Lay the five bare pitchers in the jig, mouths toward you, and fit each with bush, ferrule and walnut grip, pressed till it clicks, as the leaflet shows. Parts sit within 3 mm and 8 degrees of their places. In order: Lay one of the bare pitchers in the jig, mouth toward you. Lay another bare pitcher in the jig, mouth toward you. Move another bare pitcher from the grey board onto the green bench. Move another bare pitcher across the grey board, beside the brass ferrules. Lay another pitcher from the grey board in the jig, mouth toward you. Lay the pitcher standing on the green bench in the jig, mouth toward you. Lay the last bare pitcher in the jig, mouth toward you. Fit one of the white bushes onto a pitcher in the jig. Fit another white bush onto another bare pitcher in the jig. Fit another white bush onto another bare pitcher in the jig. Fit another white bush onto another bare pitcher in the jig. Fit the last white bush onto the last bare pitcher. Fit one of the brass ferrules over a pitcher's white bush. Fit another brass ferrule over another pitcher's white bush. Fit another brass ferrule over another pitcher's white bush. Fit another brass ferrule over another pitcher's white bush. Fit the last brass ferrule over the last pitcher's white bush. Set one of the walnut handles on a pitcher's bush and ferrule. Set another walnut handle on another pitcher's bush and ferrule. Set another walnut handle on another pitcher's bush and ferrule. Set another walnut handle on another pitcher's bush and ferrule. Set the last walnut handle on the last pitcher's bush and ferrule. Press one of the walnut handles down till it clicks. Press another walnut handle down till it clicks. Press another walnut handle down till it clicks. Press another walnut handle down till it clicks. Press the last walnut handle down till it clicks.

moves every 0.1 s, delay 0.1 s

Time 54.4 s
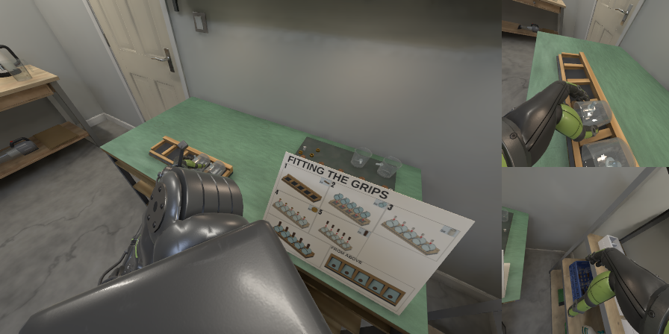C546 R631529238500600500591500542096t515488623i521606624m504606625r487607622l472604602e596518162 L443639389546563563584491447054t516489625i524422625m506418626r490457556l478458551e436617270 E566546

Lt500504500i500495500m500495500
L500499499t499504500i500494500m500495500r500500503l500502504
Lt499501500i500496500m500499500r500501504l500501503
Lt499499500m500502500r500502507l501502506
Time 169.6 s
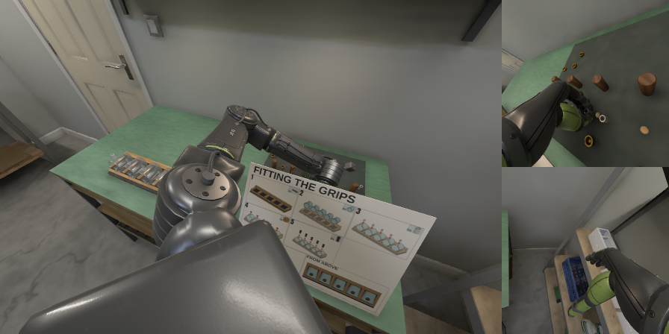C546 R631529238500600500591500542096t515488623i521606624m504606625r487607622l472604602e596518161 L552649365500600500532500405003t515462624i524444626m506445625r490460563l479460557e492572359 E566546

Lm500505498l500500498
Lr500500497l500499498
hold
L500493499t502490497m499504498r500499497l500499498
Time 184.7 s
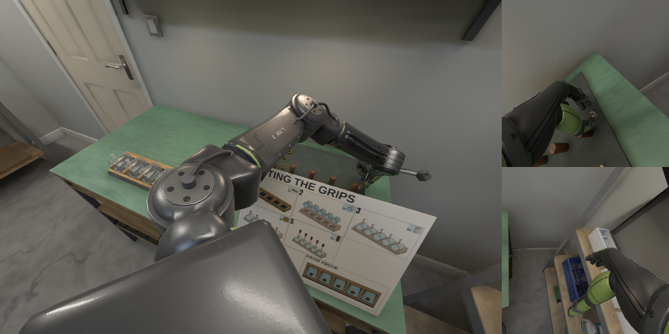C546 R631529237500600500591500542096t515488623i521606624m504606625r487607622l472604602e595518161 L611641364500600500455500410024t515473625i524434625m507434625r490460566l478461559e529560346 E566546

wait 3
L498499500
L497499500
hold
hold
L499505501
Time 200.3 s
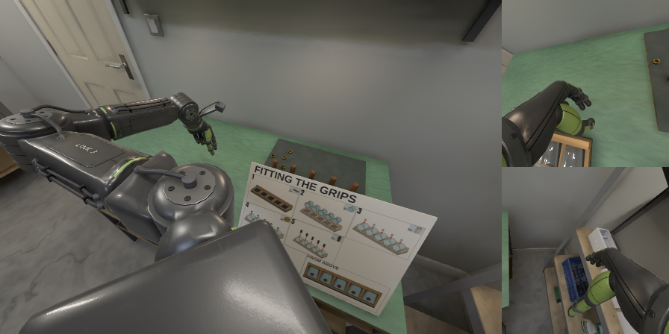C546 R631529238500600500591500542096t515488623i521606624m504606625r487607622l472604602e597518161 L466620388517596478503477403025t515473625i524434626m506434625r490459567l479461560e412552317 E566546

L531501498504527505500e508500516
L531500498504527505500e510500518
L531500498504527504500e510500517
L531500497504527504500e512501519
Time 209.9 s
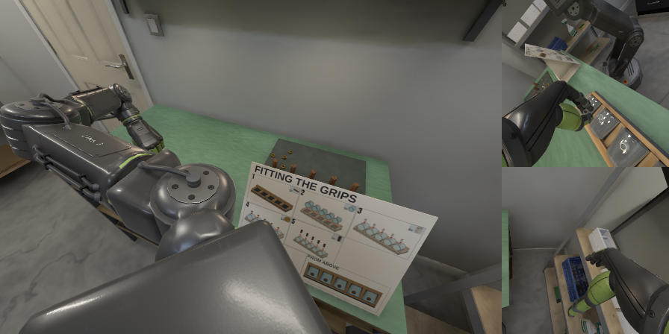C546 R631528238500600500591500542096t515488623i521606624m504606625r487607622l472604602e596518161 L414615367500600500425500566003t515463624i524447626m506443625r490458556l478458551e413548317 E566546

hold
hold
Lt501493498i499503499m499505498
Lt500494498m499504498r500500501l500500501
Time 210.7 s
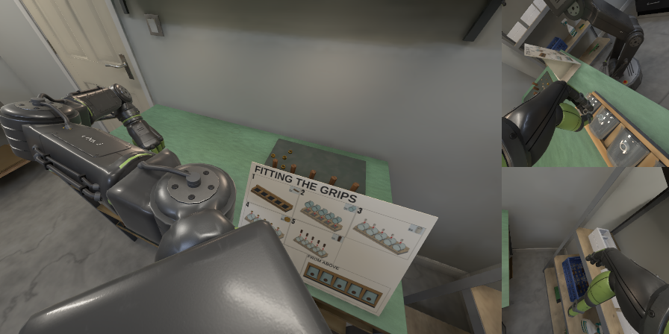C546 R631528238500600500591500542096t515488623i521606624m504606625r487607622l472604602e596518161 L415615366500600500425500566003t515463624i524447626m505444625r490458558l478458552e413548317 E566546

hold
L500504500498500498500
L499509500497500497500
L499510501497500497500
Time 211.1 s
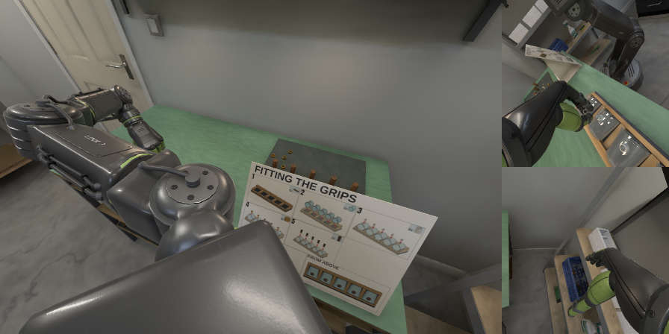C546 R631528238500600500591500542096t515488623i521606624m504606625r487607622l472604602e596518161 L414617367503600497425504566003t515463624i524447626m505444625r490458558l479459553e414550319 E566546

L500509500498500498500
L501508499499500499500
L500507499
L500504499
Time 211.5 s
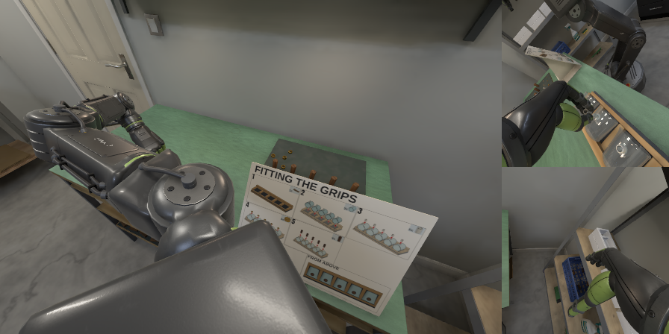C546 R631528238500600500591500542096t515488623i521606624m504606625r487607622l472604602e596518161 L414621366505600495425507566003t515463624i524447626m505444625r490458558l479459553e415554321 E566546

hold
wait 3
L501500499
L499502499
L499503499
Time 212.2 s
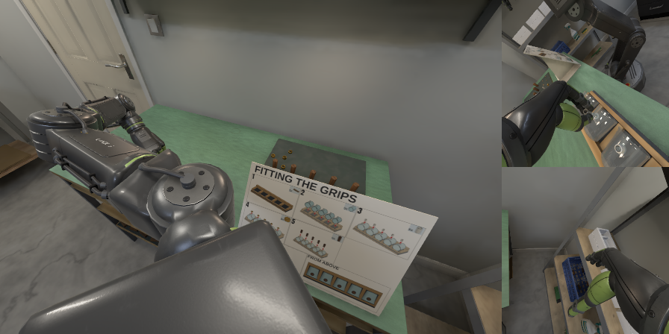C546 R631528238500600500591500542096t515488623i521606624m504606625r487607622l472604602e596518161 L414622367505600495425507566003t515463624i524447626m505444625r490458558l479459553e415554322 E566546

L501502499
L502502499
L502501499
L502501499
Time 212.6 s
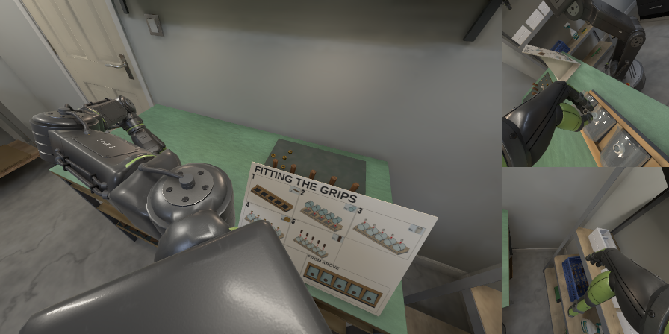C546 R631528238500600500591500542096t515488623i521606624m504606625r487607622l472604602e596518161 L414624366505600495425507566003t515463624i524447626m505444625r490458558l479459553e415555322 E566546

L501502499
L501502499
L501502499
L501503499
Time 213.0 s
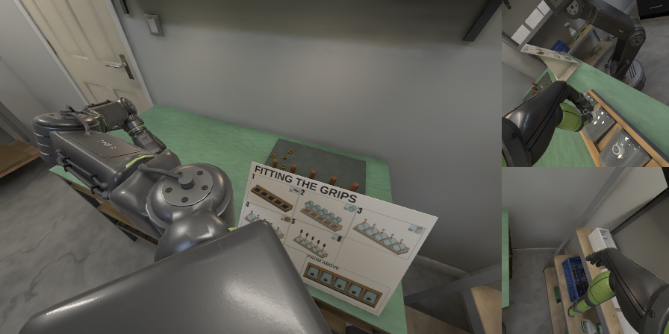C546 R631528238500600500591500542096t515488623i521606624m504606625r487607622l472604602e596518161 L414625366505600495425507566003t515463624i524447626m505444625r490458558l479459553e415556322 E566546

L501504499
L501504499
L501503499
L501503499
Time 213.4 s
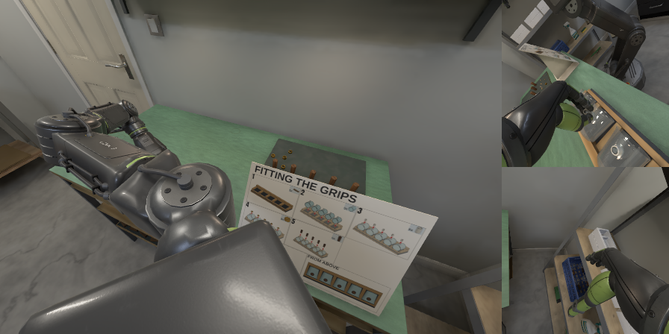C546 R631528238500600500591500542096t515488623i521606624m504606625r487607622l472604602e596518161 L415627366505600495425507566003t515463624i524447626m505444625r490458558l479459553e415557322 E566546

L501503499
L501502499
L501501499
L501501499
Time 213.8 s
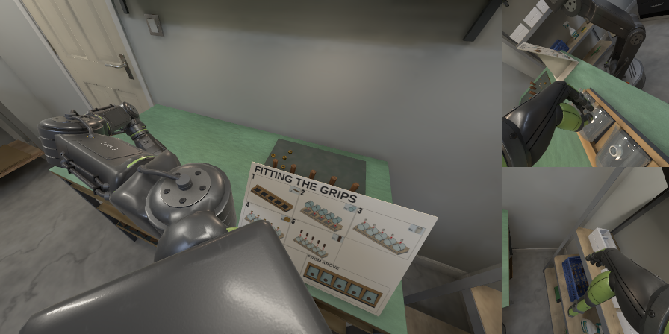C546 R631528238500600500591500542096t515488623i521606624m504606625r487607622l472604602e596518161 L415629366505600495425507566003t515463624i524447626m505444625r490458558l479459553e415558322 E566546

hold
Lt500493498i499504498
Lt500492498
Lt500491497m500504498r500499499l500499499
Lt500493498i499503499m500503499
Lt500498500i500501500m500501500r500500499l501500500
Lt500502500i500499500m500499500r500501501l500501501
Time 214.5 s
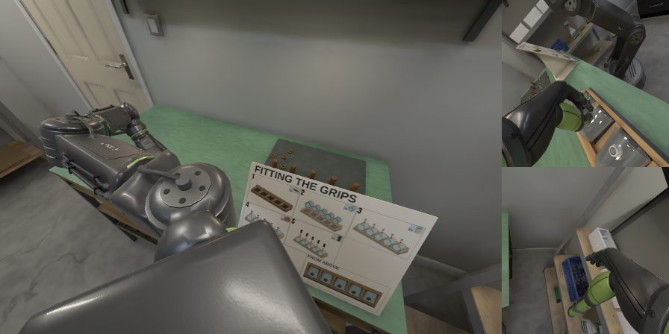C546 R631528238500600500591500542096t515488623i521606624m504606625r487607622l472604602e596518161 L415629366505600495425507566003t514463624i524447626m505443625r490457557l478459552e415558322 E566546

Lt500504500i500497500m500497500
Lt500505500i500495500m500495500
Lt501511500i500485500m500489500r500500502l500500502
Lt501507500i499488500m501493500r500500504
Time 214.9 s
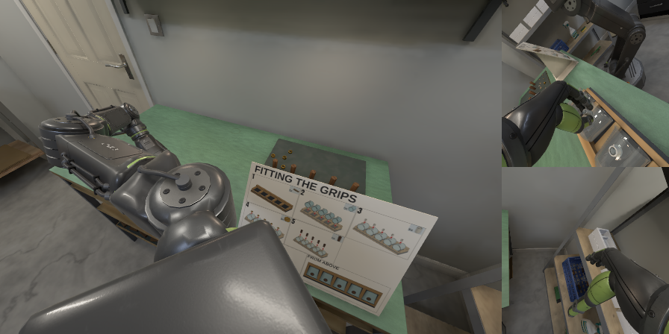C546 R631528238500600500591500542096t515488623i521606624m504606625r487607622l472604602e596518161 L415629366505600495425507566016t514469625i524440626m505437625r490458559l478460553e416558322 E566546

Li499493500l501502503
Lr500500503l501502503
Lt500499500r500500502l501501503
Lr500500502
Ll500500502
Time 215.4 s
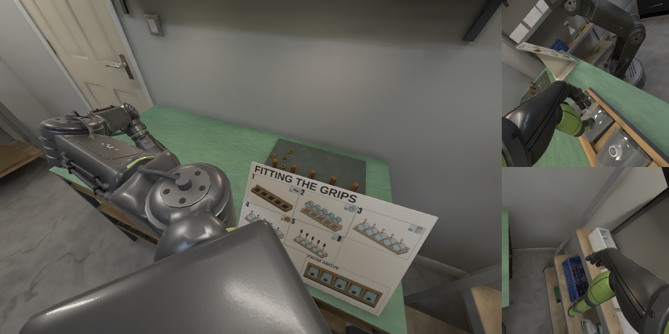C546 R631528238500600500591500542096t515488623i521606624m504606625r487607622l472604602e596518161 L415629366505600495425507566024t515472624i523433626m506433625r490459564l479461559e415558322 E566546

Lr500501501
Li500501500r500501501
Lr500501501
L501497500r500501501l500499501
L500489500
L502479499500501499500
L510472500501503497500e497484496
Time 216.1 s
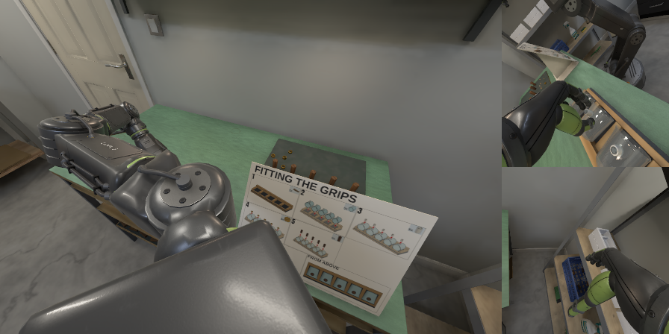C546 R631528238500600500591500542096t515488623i521606624m504606625r487607622l472604602e596518161 L415626366505600495425507566024t515472624i523434626m506433625r490460566l478461560e415556321 E566546

L520471501503506494500e498484496
L537483504505512490500
L551497507507516486500
L557502508508517485500
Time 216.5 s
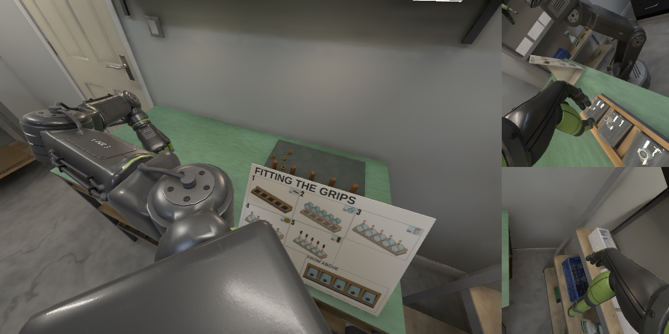C546 R631530238500600500591500542096t515488623i521606624m504606625r487607622l472604602e597519161 L427619368516599499436511576024t515472624i523434626m506433625r490460566l478461560e415555321 E566546

L558502507508517486500
L559502505509517488500
L559502504509516490500e508507512
L559502503509516492500e511506516
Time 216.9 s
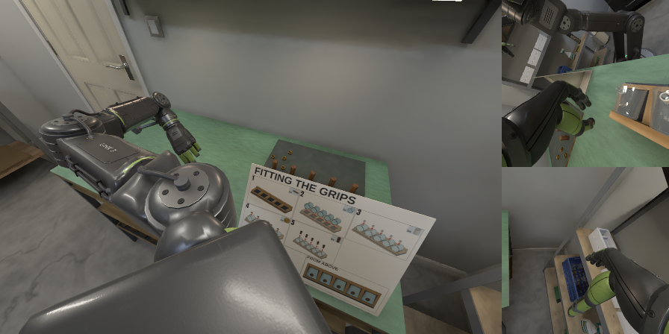C546 R631530238500600499591500542096t515488623i521606624m504606625r487607622l472604602e596519161 L454620372536593505460510591024t515472624i523434626m506433625r490460566l478461560e417559325 E566546

L559502502509515493500e513506518
L560502501509514495500
L560502499508514498500
L560501497508514500500
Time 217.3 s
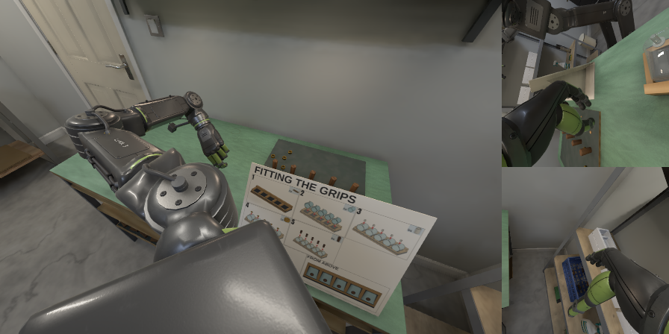C546 R631529238500600500591500542096t515488623i521606624m504606625r487607622l472604602e596518161 L480621373545589508483500599024t515472624i523434626m506433625r490460566l478461560e424560335 E566546

L560502496507513502500
L560502494507512504500
L561501493506512506500
L560501492505512508500
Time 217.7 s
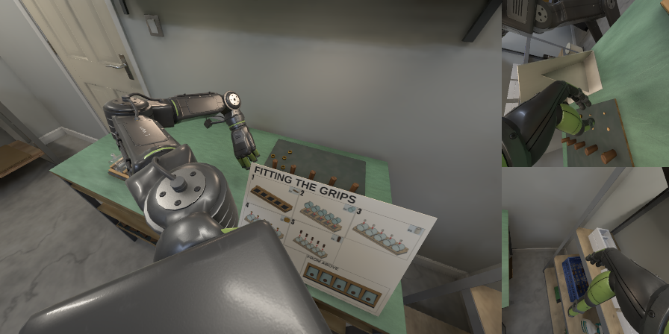C546 R631529238500600499591500542096t515488623i521606624m504606625r487607622l472604602e596518161 L507623371542590508504490599024t515472624i523434626m506433625r490460566l478461560e440557348 E566546

L560501490504513510500
L561501489503512511500
L561501488502512513500
Re500500500 L560500486500512515500e587492513
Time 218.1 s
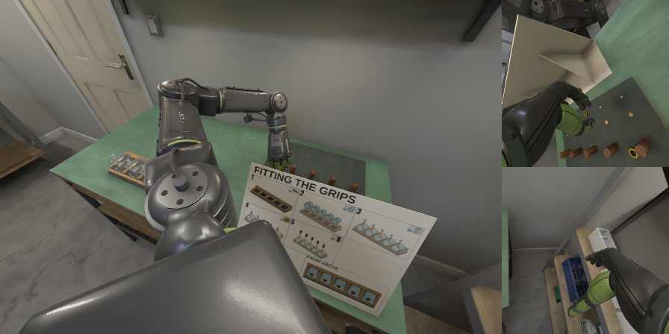C546 R631529238500600499591500542096t515488623i521606624m504606625r487607622l472604602e596518161 L534625368528596505525487596024t515472624i523434626m506433625r490460566l478461560e470554360 E566546

L558502485499511516500e592494502
L551509487499509515500
L541520488499508512500
L526527491500505507500
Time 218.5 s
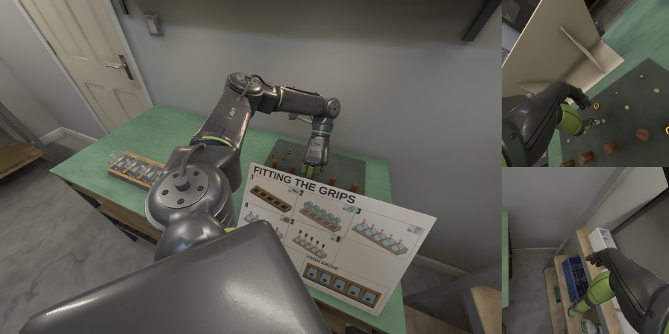C546 R631529237500600500591500542096t515488623i521606624m504606625r487607622l472604602e595518161 L556629363505600500541498591024t515472624i523434626m506433625r490460566l478461560e506556358 E566546

L511529495500502503500
L502523499
L500514500
L499507499
